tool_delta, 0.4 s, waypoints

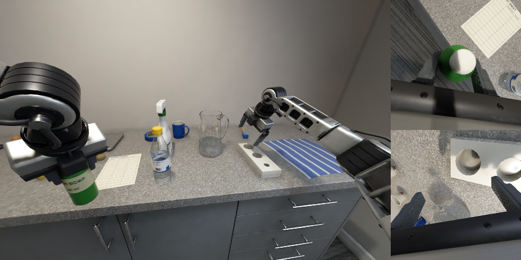R 252 259 564, -15 91 39, 36 42 -83, 110. L -269 197 232, -44 83 36, 63 0 78, 49. Base. Head -21 23. Camera 667, 0 39 92, 100 0 0

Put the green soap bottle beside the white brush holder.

R500500500 L500500499500500500490 B494500480
